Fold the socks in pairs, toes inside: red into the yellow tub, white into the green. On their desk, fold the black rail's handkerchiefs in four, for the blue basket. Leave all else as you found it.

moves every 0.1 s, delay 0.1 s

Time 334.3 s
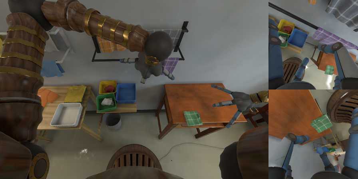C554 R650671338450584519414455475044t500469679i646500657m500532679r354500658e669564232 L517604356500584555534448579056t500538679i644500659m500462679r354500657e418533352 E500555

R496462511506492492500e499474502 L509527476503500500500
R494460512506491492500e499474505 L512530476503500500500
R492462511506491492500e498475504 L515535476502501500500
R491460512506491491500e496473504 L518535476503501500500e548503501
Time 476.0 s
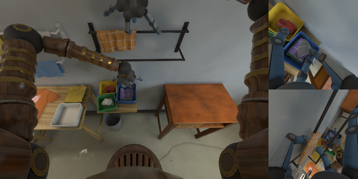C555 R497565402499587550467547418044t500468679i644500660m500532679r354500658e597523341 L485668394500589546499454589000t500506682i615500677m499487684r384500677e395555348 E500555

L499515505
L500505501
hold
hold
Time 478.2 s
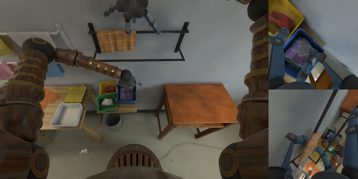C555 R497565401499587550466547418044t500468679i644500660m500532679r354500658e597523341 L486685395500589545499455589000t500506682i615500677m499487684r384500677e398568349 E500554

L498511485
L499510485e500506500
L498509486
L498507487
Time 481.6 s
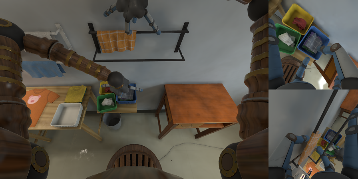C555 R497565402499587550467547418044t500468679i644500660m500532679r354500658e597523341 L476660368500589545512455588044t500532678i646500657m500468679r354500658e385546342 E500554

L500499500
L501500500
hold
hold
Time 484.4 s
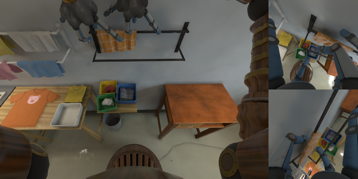C555 R498565402499587550467547418044t500468679i644500660m500532679r354500658e597522341 L449563385500587549533453582044t500532678i646500657m500468679r354500658e356523308 E500554

L502502532
L502505530
L502504518
L502501505
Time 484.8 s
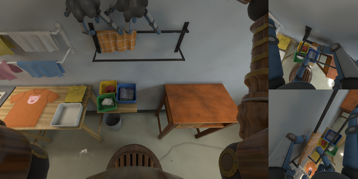C555 R497565402499587550467547418044t500468679i644500660m500532679r354500658e597522341 L449564399500587549533453582044t500532678i646500657m500468679r354500658e360524314 E500555

hold
hold
hold
hold
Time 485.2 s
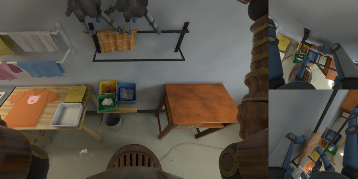C555 R498564402499587550467547418044t500468679i644500660m500532679r354500658e597522341 L449564401500587550533453582044t500532678i646500657m500468679r354500658e361524315 E500554

hold
L502499499
hold
L502499498
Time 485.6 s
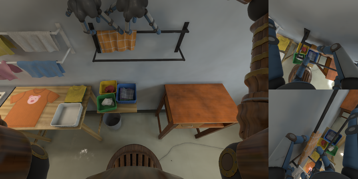C555 R498565402499587550467547418044t500468679i644500660m500532679r354500658e597522341 L449564401500586550533453582044t500532678i646500657m500468679r354500658e361524315 E500554

hold
hold
R502500499 L502500498
R502501500 L502502498
R503501501 L502504498
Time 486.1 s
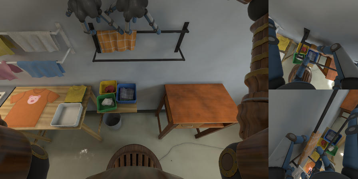C555 R498565402499587550467547418044t500468679i644500660m500532679r354500658e598522341 L450564401500586550533453582044t500532678i646500657m500468679r354500658e361524315 E500554

R503502502 L502505498
R503502502 L502505497
R503502501 L502504497
R503502501 L502504497
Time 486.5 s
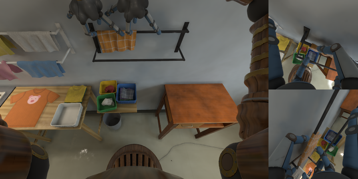C555 R498566403499587550467547418044t500468679i644500660m500532679r354500658e598523341 L450567400500586550533453582044t500532678i646500657m500468679r354500658e361525315 E500555

R503502501 L503505497
R503502501 L502505498
R502503501 L502504500
R501504501 L501504501
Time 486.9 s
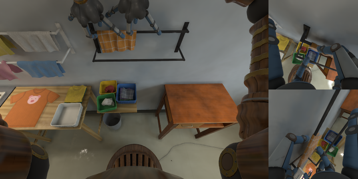C555 R499567404499587550467547418044t500468679i644500660m500532679r354500658e599524341 L451569400500586550533453582044t500532678i646500657m500468679r354500658e361526316 E500554

R501504501 L501504501
R501504501 L501504501
R501504501 L501504501
R501504501 L501503501
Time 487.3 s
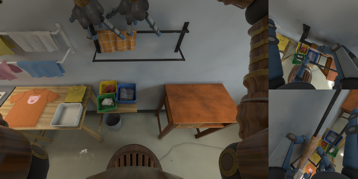C555 R499569405499587550467547418044t500468679i644500660m500532679r354500658e599526342 L451571401500587550533453582044t500532678i646500657m500468679r354500658e361527316 E500554

R501504502 L501503501
R502504502 L502504502
R502504501 L502504502
R501504501 L502504501
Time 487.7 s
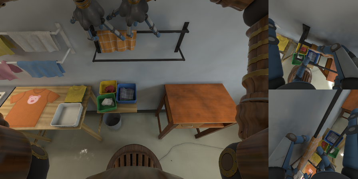C555 R499571407499587550467547418044t500468679i644500660m500532679r354500658e598527342 L451573402500586550533453582044t500532678i646500657m500468679r354500658e361529317 E500554

R501504501 L501504501
R501503501 L501503501
R501503501 L501502501
R501502500 L501502501
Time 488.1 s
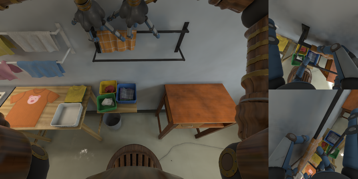C555 R499573408499587550467547418044t500468679i644500660m500532679r354500658e598528343 L451575403500586550533453582044t500532678i646500657m500468679r354500658e361530318 E500555

R502502500 L501502501
R502502500 L501501501t500500501
R501502500 L501501501t500499501
R501501500 L501502500
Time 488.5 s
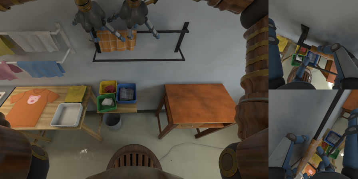C555 R499575408499587550467547418044t500468679i644500660m500532679r354500658e598529343 L451576405500586550533453582045t500533679i646500657m500468679r354500658e361530318 E500554

R501501500 L501502500
R501502500 L501502500t500497499
R501502500 L501501500
Lt500496498
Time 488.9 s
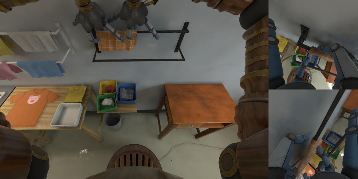C555 R499576409499587550467547418044t500468679i644500660m500532679r354500658e598530343 L451577405500586550533453582046t500534680i646500657m500468679r354500658e361531318 E500554

L501500498
L501500498
Lt500496498
hold
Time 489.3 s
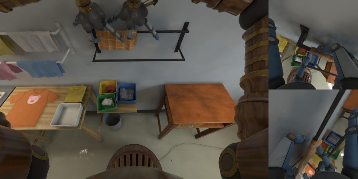C555 R499576409499587550467547418044t500468679i644500660m500532679r354500658e598530343 L451578406500586550533453582046t500533679i646500657m500468679r354500658e361531318 E500554

Lt500495498
hold
hold
R502499498 Lt500495498
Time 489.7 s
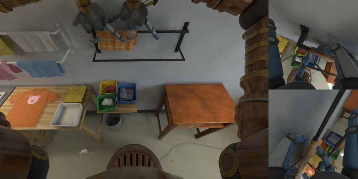C555 R499576409499587550467547418044t500468679i644500660m500532679r354500658e598530343 L451578406500586550533453582045t500533679i646500657m500468679r354500658e361531318 E500554

R504499498
Lt500494498
hold
hold
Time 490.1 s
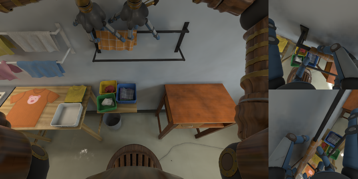C555 R500576409499587550467547418044t500468679i644500660m500532679r354500658e599530343 L451578406500586550533453582045t500533679i646500657m500468679r354500658e361531319 E500554

hold
L501498497499500501500
L501497496t500494497
L502497496
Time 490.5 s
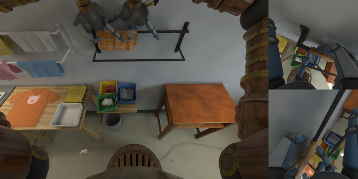C555 R500576409499587550467547418044t500468679i644500660m500532679r354500658e599530343 L451578406499587550533453582045t500533679i646500657m500468679r354500658e362531319 E500555

L501497495t500494497
L501497495
L501498496
L501498498
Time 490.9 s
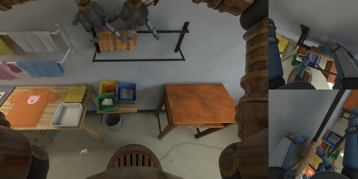C555 R500576409499587550467547418044t500468679i644500660m500532679r354500658e599530343 L451576405499587550533453582044t500531678i646500657m500468679r354500658e362530318 E500554

L501497500t500495499
L501498502
L501499504t500498500
L501500505
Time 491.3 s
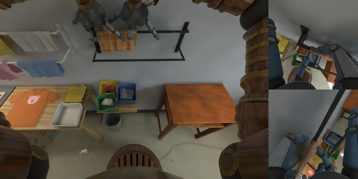C555 R500576409499587550467547418044t500468679i644500660m500532679r354500658e599530343 L451576405499587550533453582040t500527677i646500657m500468679r354500658e362530319 E500554

L501500505t500502501
L501500504t500504501
L501500502t500504501
L501500500t500503501
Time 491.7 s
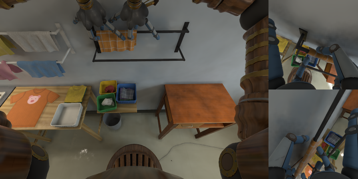C555 R500576409499587550467547418044t500468679i644500660m500532679r354500658e599530343 L451576408499587549533454582041t500529678i646500657m500468679r354500658e363530320 E500554

hold
hold
hold
hold
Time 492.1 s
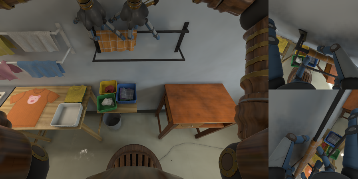C555 R500576409499587550467547418044t500468679i644500660m500532679r354500658e599530343 L451577408499587550533454582044t500531679i646500657m500468679r354500658e363530320 E500554

hold
L501499498
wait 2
R500500499503500499500t500502500i502500498m500498500 L501499498503501500500t500498500m500502500
R499501499506500500500t500506500m500495500 L502499498507501500500t500495500m500505500
R499501497509500500500m500495500 L502499498509500500500t500495500
R501500496511500500500t500506500m500494500 L501500497511500500500t500495500m500505500
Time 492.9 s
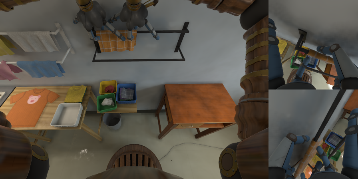C555 R499576409500584554467551420040t500470679i643500660m500530679r354500658e599530343 L451576408499584554534450579040t500529679i646500657m500470679r354500658e362531319 E500554

R502500497511500500500t500506500m500494500 L501500497511500500500t500495500m500505500
R502500498509500500500t500506500m500494500e505500498 L501500497509500500500t500495500m500505500
R501500498507500500500t500506500m500494500 L501500498507500500500t500495500m500505500
R501500498505500500500t500506500m500494500 L502500499506500500500t500495500m500505500
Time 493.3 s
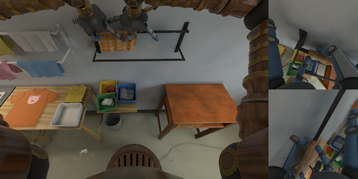C555 R499576409500575566467562429025t500478679i643500660m500523679r354500658e601529342 L451576408499575566534438571028t500523679i646500657m500476679r354500658e358532316 E500554

Rt500506500m500494500 L502499499t500495500m500505500
Rt500506499m500494499 Lt500495500m500506500
Rt500508498m500493499 Lt500494500m500506500
Rt500503498m500492499 L501499498t500493499m500506500
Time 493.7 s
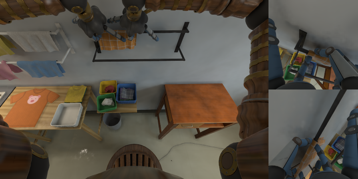C555 R499576409500572569467565432016t500483681i643500660m500518680r354500658e602529342 L451576409499572570534435568018t500519680i646500657m500481679r354500658e357533315 E500554

Rt500505498m500495498 Lt500497498m500507499
Rt500509496i501500499m499490495r503500503 Lm500508499
Rt500512495i497500503m499488493r507500506 Lt500493497m500505497
Rt500511495i494500505r507500506 Lt500489496i497500502m501509495r502500502
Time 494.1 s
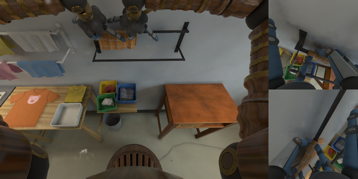C555 R499576409500572569467565432015t500483681i643500660m501517681r354500658e602529342 L451576409499572570534435568015t500519681i646500657m499484681r354500658e357533315 E500555

Ri493500505r508500506 Lt500488495i493500506m501511493r506500505
R501501499500500501500i494500505r508500506 Li492500506r509500508
Ri495500504r508500506 Li492500506r509500507
Ri494500504r508500505 Li492500506r508500506
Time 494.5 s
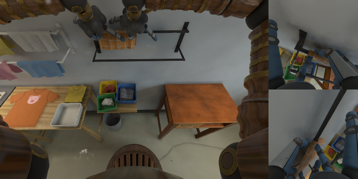C555 R499576409500572569467565432014t500484681i635500666m501517681r364500666e602529342 L451576409499572570533435568014t500517681i641500662m499484681r359500662e357533315 E500554

R501501498500500500500i497500502r507500504 Li492500505r507500505
Rr505500503 Li492500505r507500505
Rr506500503 Li492500505r506500504
Rr506500503 Li493500504
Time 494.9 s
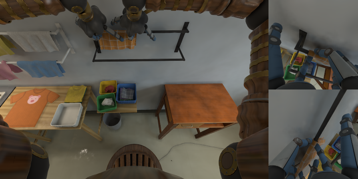C555 R499576409500572570467566432014t500484681i628500672m501517681r373500671e602529342 L451576409499572570533435568014t500517681i630500669m499484680r368500669e357533315 E500554

R502501499 Li493500504
Li495500503r502500501
R501500498 Lr502500501
L501499498r502500501
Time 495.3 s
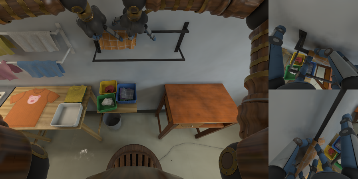C555 R499576409499572570467566432014t500484681i628500672m501517681r378500674e602529342 L451576409499572570533435568014t500517681i623500673m499484680r372500671e357533315 E500554

L501499497r502500501
R502499497 L501498497r502500501
L501498496r502500501
R501498496 L501497496r502500501
L501497495r502500501
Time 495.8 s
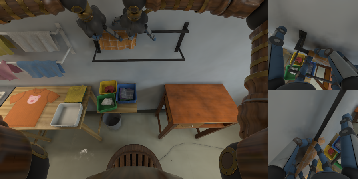C555 R499576409499572569467565432014t500484681i628500672m501517681r378500674e602529341 L451576408499572569533435568014t500517681i621500674m498484680r375500673e357533315 E500554

R501497495 L501496495r502500501
L501496495r502500501
R502497495 L502496495r502500501
R502497496
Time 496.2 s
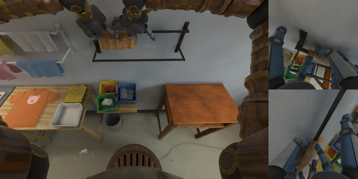C555 R499576408500572569467565432014t500483681i628500672m502516680r378500674e602529341 L451575407499572569533435568013t500517681i621500674m498484680r377500674e357532314 E500554

R501498497 L501498497
R501499498 L501499498
L501499498
R501501500m498495498
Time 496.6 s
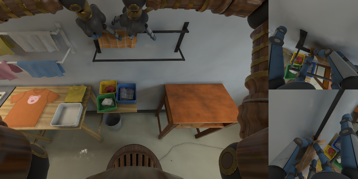C554 R499574408500572570467566432005t500486680i628500672m502510677r378500674e602528342 L451574407499572570534434568003t500513679i621500674m498491677r379500675e357532315 E500554

R501501500 L500500500
R501501499
R501500499 L501500499
R501500499 L501499499
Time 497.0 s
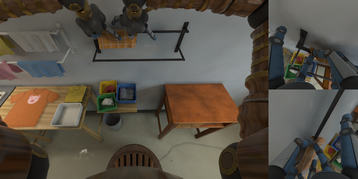C554 R499574408500572570467566432003t500487679i628500672m501509677r378500674e602528342 L451574407499572570534435568000t500511678i621500674m499492676r379500675e357532315 E500554

R501500499 L501499498
hold
R501499498 L501498498t500497499i502500499m501501500r498500499
L501498498t500498499i505500497m501500500r495500497
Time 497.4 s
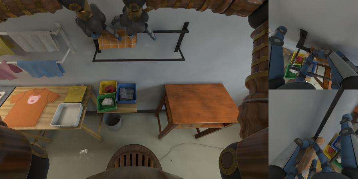C555 R500574407500572570467565432001t500489678i628500672m501509677r378500674e603528341 L451574406499572569534435568000t500511678i621500674m499492676r379500675e357531314 E500554

R501499498 L501498498i507500496r493500496
R501498498 L501498498i507500496r493500496
R501498498 L501498497i505500497r495500497
R501498497 L501498497i503500498r497500498
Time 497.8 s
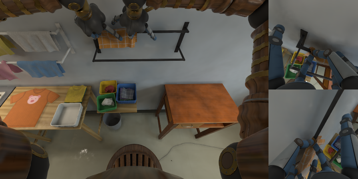C555 R500574407500572569467565432000t500490678i628500672m501509677r378500674e603528341 L451574406499572569534435568000t500511678i628500671m499491677r372500671e357531314 E500554

R501497497 L502497497
R501497496 L502496496i501500499r499500499
R501497496 L501496496r499500499
R501496496e500497499 L501496496
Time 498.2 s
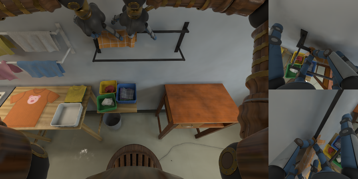C555 R499573406500572569467565432000t500490678i628500672m501509677r378500674e603527341 L451573405499572569534435568000t500511678i630500669m499491677r370500669e357531313 E500554

R501496495 L501496496i501500500
R502496495 L501496495
R502497496 L501497496
R501498498
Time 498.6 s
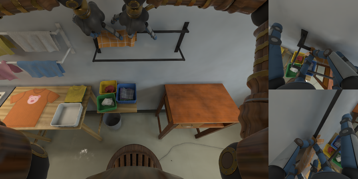C555 R499572405500572569467565432000t500490678i628500672m501509677r378500674e603526340 L451571404499572570534435568000t500511678i632500668m499491677r369500669e356530313 E500554

R501499499
hold
hold
hold
